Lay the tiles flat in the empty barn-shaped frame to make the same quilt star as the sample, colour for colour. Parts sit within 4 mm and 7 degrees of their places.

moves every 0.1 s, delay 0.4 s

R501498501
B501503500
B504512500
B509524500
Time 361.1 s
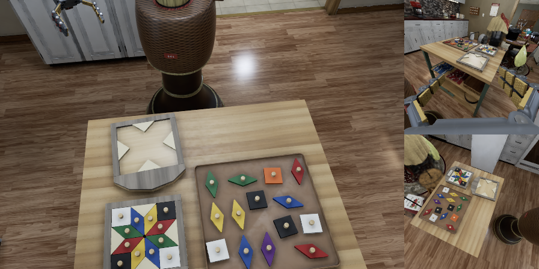C557 R391693497555535424423485438132e404578557

B514536500
B518546500
B521555500
B524561501
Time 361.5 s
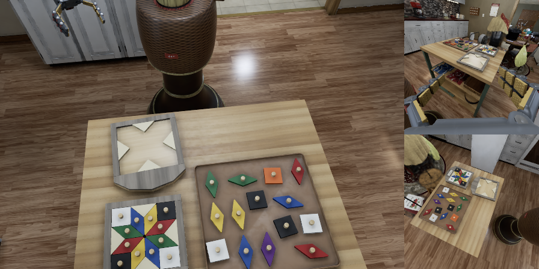C557 R392693496555534424423485438132e405578556

B525564501
B525564500
B524563500
B522558500
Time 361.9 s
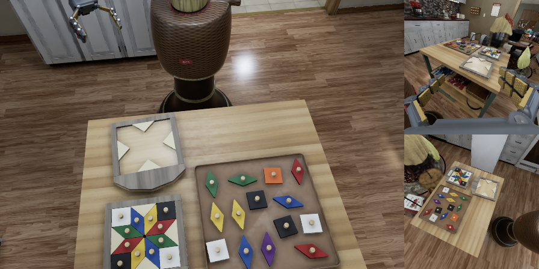C557 R415693484555535424423485438132e428578544

B520552501
B516542500
B512532500
B507519500
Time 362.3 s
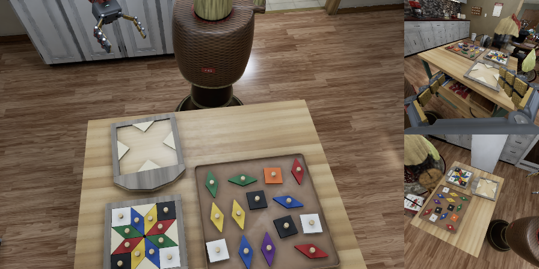C557 R436693473555535424423485438132e446578534

hold
hold
hold
hold
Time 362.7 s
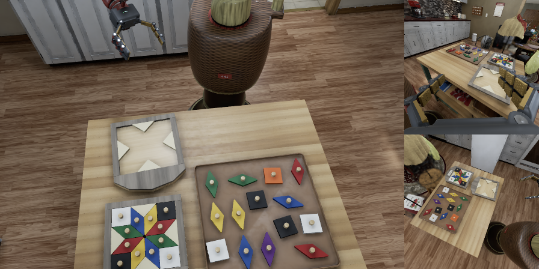C557 R452693465555535424423485438132e463578526

hold
hold
hold
hold
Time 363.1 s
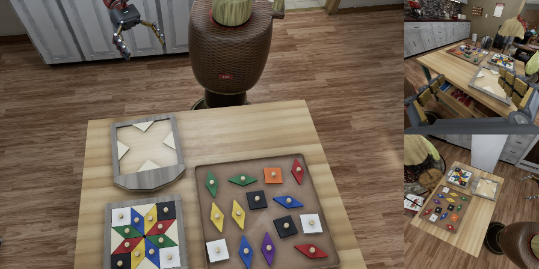C557 R451693465555534424423485438132e464578525

R503498495501501501460
R507496487503501502460
R512494475505502503460
R515493465507503504500
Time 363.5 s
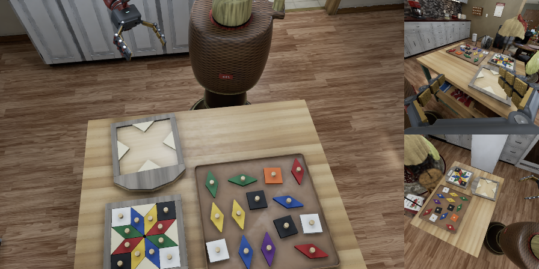C557 R452693465555535424423485438132e465578524

R520491452509505505500
R524489442510506506460
R527488436509507505460
R527488435508507504460
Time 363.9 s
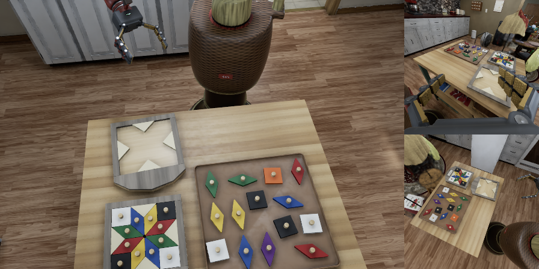C557 R455692457552540425422486439129e469575521

R526488435507507502460
R526487435505507501460
R527488435503507500460
R527487435502507500460
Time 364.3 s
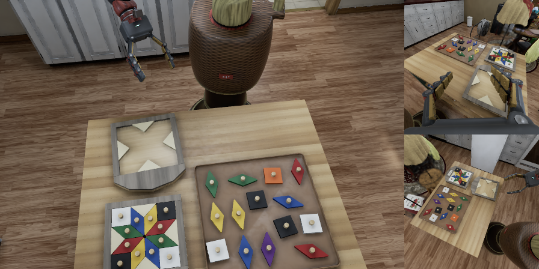C557 R464689434543553427419489443096e485567512

R527487435501507499467
R527487435501507498500
R528487434500507498500
R527487434499508498500
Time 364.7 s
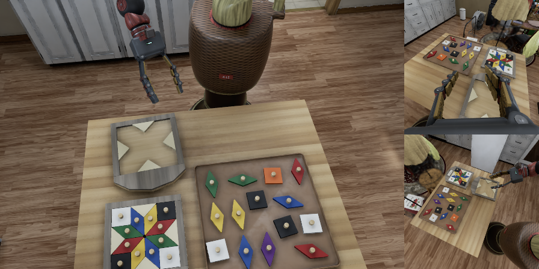C557 R474685407536560428414492450068e496564504

R527488435498508498500
R527487435498507497500
R527487434498507497500
R526487434498507497500
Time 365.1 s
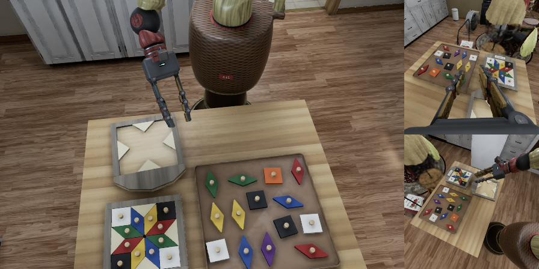C557 R484681380531561427410495458040e502564494

R527487434498507498500
R526487436498507498500
R523489445499506498500
R518491455499505498500
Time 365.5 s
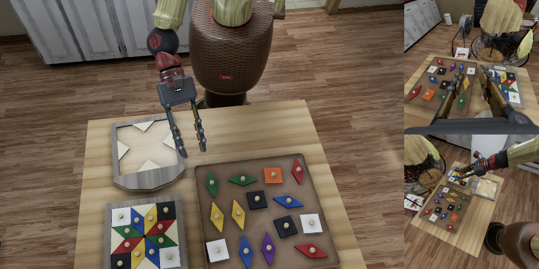C557 R495677353526559423406498467040e507568482

R512492468499504499500
R508493478
R505495487499502499500
R502496492
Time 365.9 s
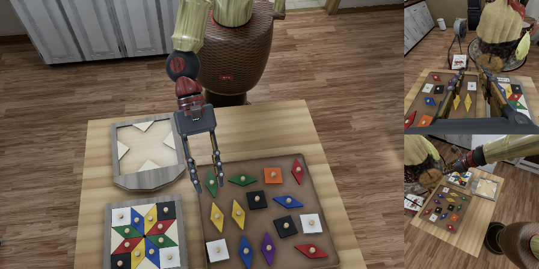C557 R505673329521558421403500474040e511573469

R500499497
R500498499500500500500
hold
hold
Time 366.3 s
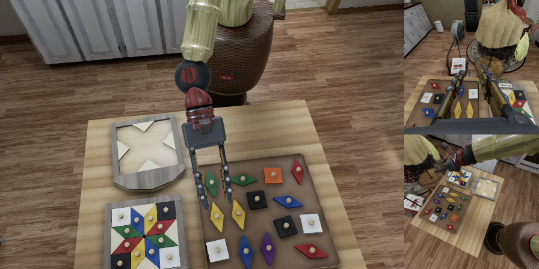C557 R508672320519557420402501478040e513576463

hold
hold
R499498502
R499497503
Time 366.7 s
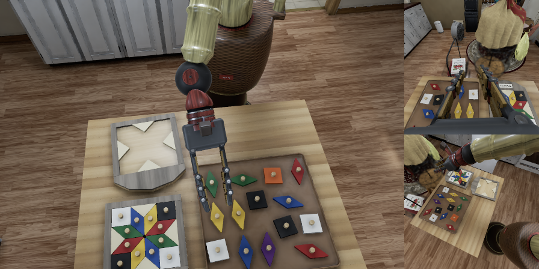C557 R508672319519557420402501478040e514576463

hold
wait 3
R499499502
R499503502e499507495
R499508502e499513495
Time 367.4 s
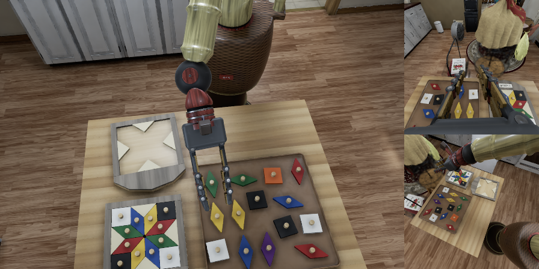C557 R508671319519557420402501478040e514576463

R500515502e499520494
R500520501e499524494
R500523501e499526493
R500522502e499526494
R500520502e499525495
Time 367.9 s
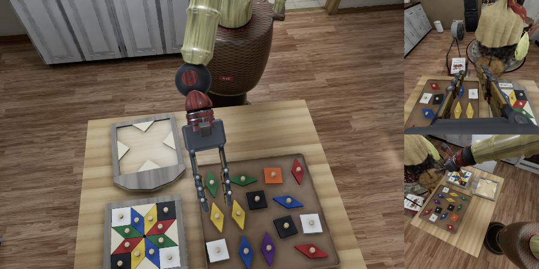C557 R508674319519557420402501478040e513578463

R500519502e499525495
R499518501e499524495
R499518501e499524495
R499519501e499524495
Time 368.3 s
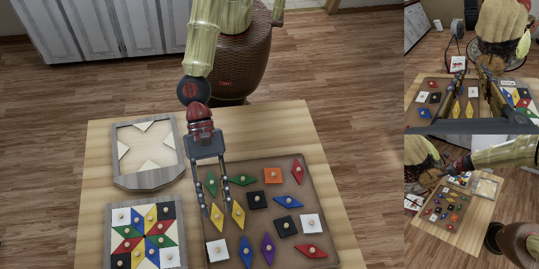C557 R508684319519557420402501478040e513586462

R500519502e500524495
R500519502e500524495
R500517502e500523496
R500518502e500524495
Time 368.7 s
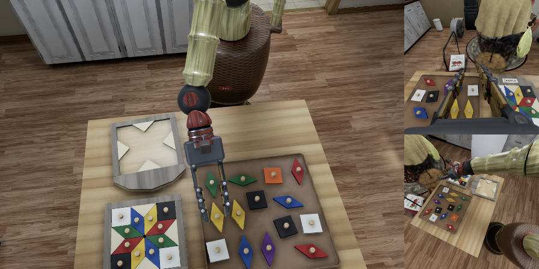C557 R508692319519557420402501478040e513595462

R500517501e500524495
R500519501e499524495
R499518501e499523495
R499517502e499522495
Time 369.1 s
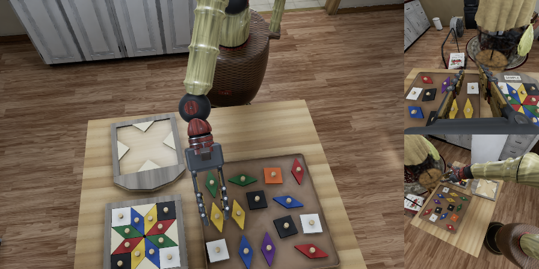C557 R508701320519557420402501478040e513605462

R499516502e499522495
R500517502e500523495
R500518501e500524495
R500518501e500524495
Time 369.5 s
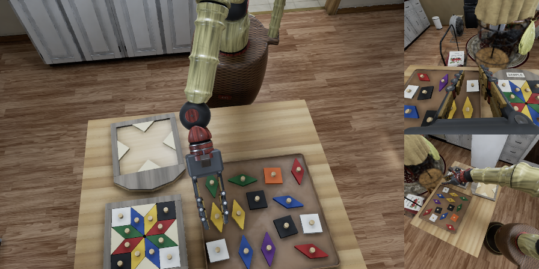C557 R508708319519557420402501478040e513611462

R500518501e500523495
R500516502e500522496
R500511501e500520497
R499505501e500514497
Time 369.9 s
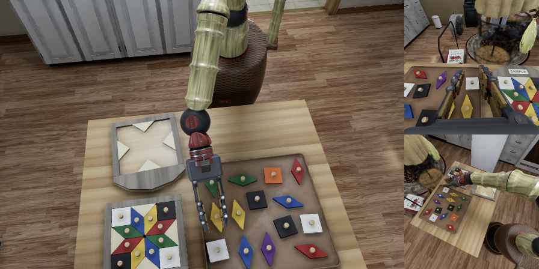C557 R508716319519557420402501478040e513618462

hold
hold
hold
hold
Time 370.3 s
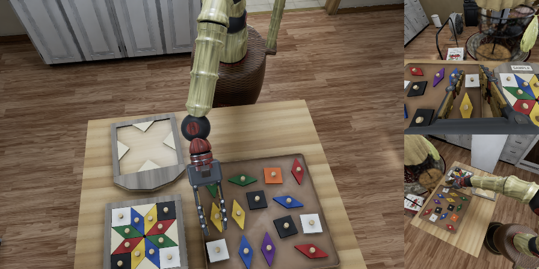C557 R508722319519557420402501478040e513626462

R501504499501501501500
R502508496502501501500
R503515491504502501500
R504521488505503501500
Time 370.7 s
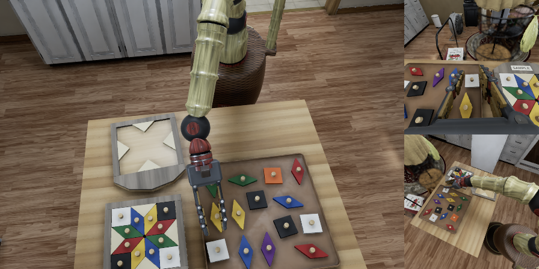C557 R508722319519557420402501478040e513627463

R504525486507504502500
R505524486507504502500
R504519488507503502500
R503514492505502501500
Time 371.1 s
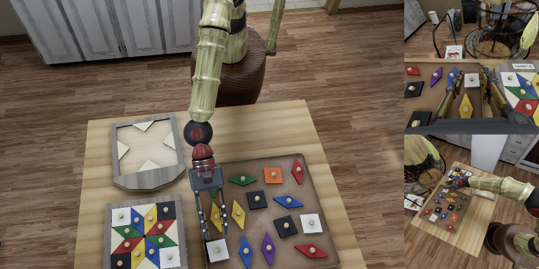C557 R509726317516561422402501480040e514629460

R500507496503501501500
R500503499
R500500501501501500500
R500499501
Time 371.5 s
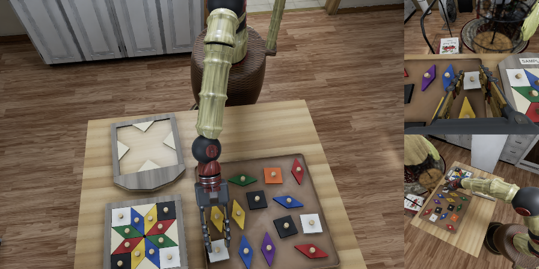C557 R511736311511569428401500485040e516634451

R500498501500500500500
hold
R499499502
hold
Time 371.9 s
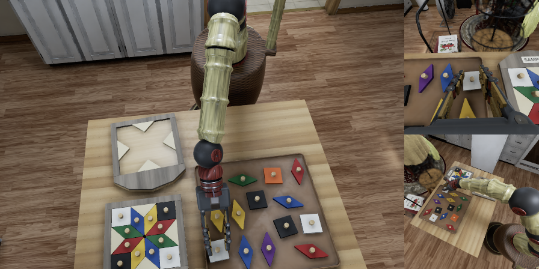C557 R511738310510571430401500486040e516636449

hold
R499503502500500500483
R498508502
R498512502
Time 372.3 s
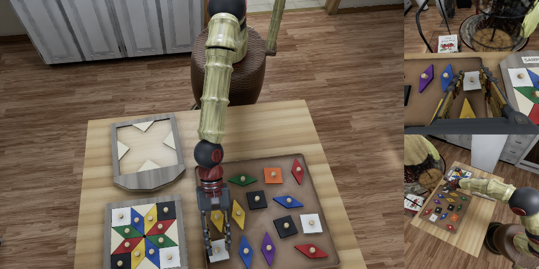C557 R511738310510571430401500485040e516636449

R498510501
R499507502
R500503502
R500500502
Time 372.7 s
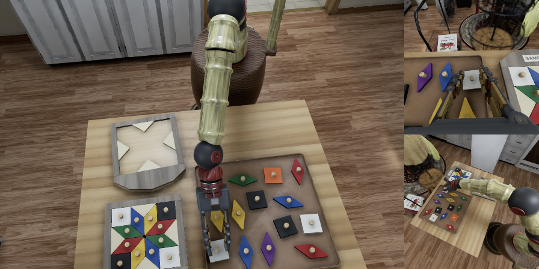C557 R511740310510571430401500485039e516637448

hold
hold
R499499502500500500477
hold
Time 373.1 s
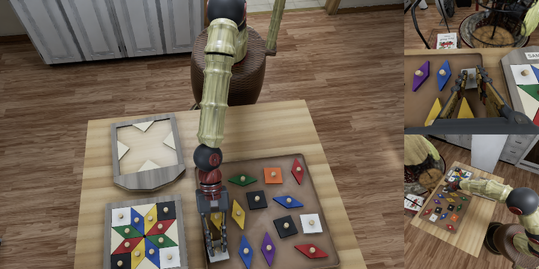C557 R510744310510571430401500485023e516638447

hold
hold
hold
hold
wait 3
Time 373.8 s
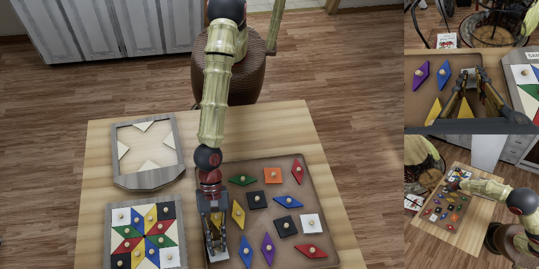C557 R510744310510571430401500486017e516638447

hold
hold
hold
R499492502499500500500
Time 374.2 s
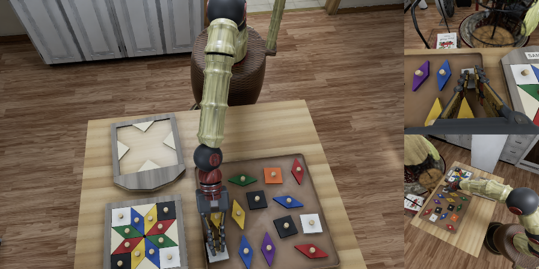C557 R510744310510571430401500486013e516638447

R498484505
R493475513498500500500
R488471523497500499500
R481473536495500499500
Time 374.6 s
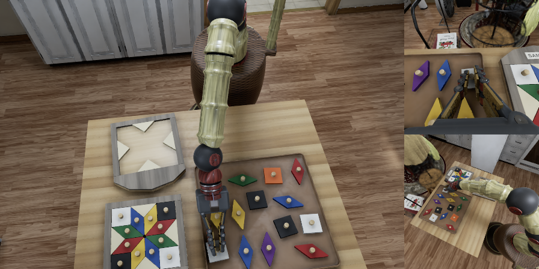C557 R510743310510571430401500486013e516638447

R475477546494500499500
R470483555495500499500
R467488560496500499500
R466494563497500499500
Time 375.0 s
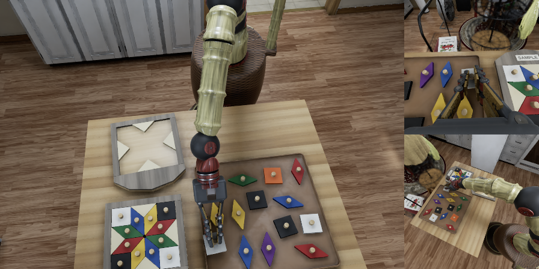C557 R508734316510568427401500486013e515632453

R466498563
R466501563
R466504563502500501500
R466507563504500501500
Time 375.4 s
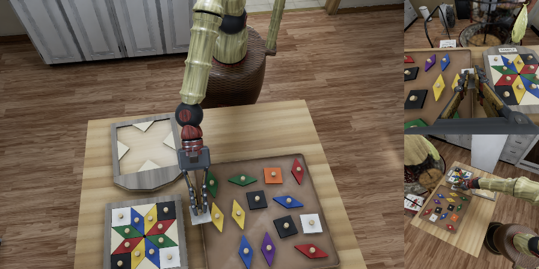C557 R496728338511562422401500486013e512623470

R467509562506500501500
R470511555507500501500
R475512546507500501500
R482512534506500501500
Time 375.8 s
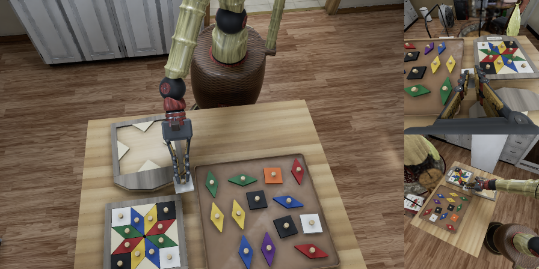C557 R482728363510561422401499486013e508617487

R488511524505500500500
R493508514
R496506508502500500500
R499503504
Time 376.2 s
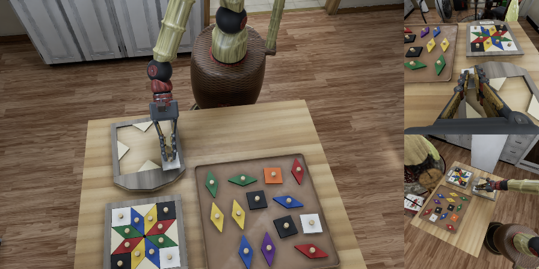C557 R470734385510568427401500486013e505613497

R500500502501500501500
R501499501
hold
hold
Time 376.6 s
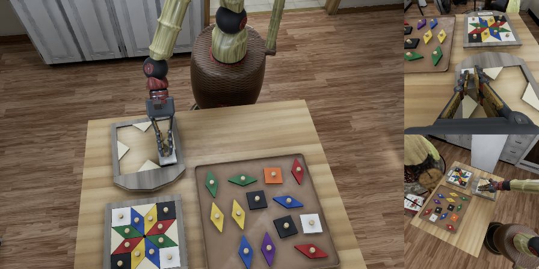C557 R468736389510570429401500486013e504613498

hold
hold
R501498500
R502498500
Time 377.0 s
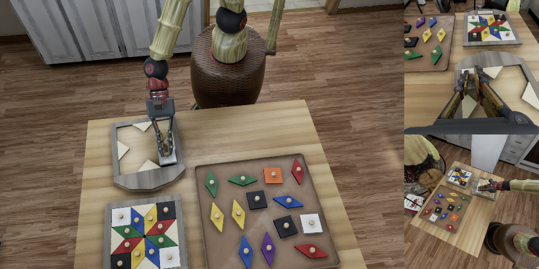C557 R468737389509571430401500486013e504613497

hold
hold
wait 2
R501501501
R501503500
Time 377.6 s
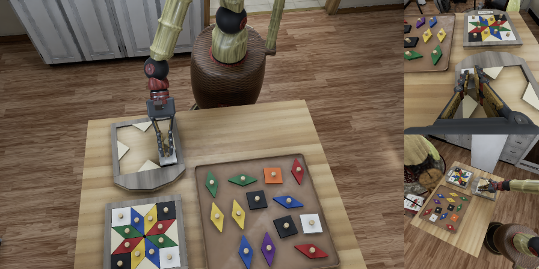C557 R468737389509571430401500486013e504613497

R501504500499500500500
R500503501
R500503502
R501503501
R502503500
R503503500
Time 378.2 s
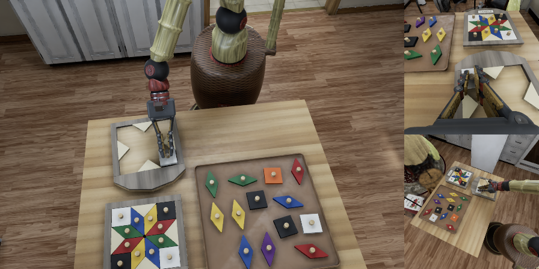C557 R469738388509570429401500486013e503614496

R503501500
R503500500
R502499500
hold
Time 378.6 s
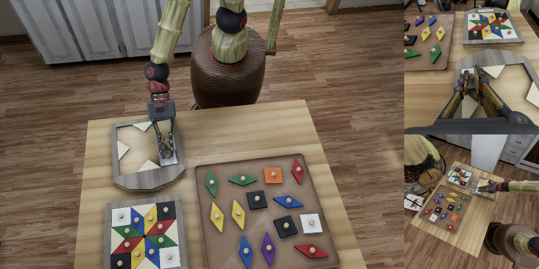C557 R469740388509570429401500486013e503615496

hold
R501499501500500500512
hold
hold
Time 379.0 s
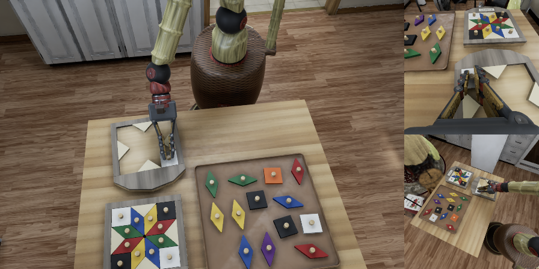C557 R469741388509570429401500486013e503615495

hold
hold
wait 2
R500499500
hold
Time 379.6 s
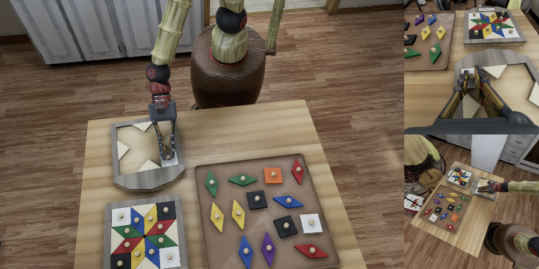C557 R469741388509570429401500486018e503615495

hold
R502492500
R504485498499499500515
R512476494498497499500
R523473490497495499500
R538473482495492499500
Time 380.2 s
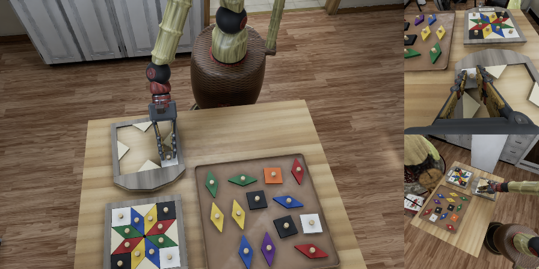C557 R469741388509570430401500486025e503615495

R552476475493490499500
R560482471493488498500
R563487470493487498500
R563491470494487498500
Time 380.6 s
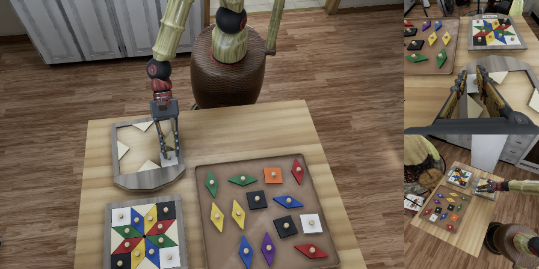C557 R474734386512569428401500483025e506612498

R563494470496487498500
R562497470497487498500
R562499470498487498500
R562501471499487499500
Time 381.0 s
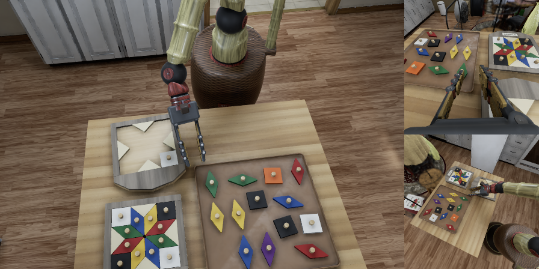C557 R496727374525562426405499468040e511612496

R562502471500488500500
R562503471501488500500
R562504470501488501500
R561506470502488502500
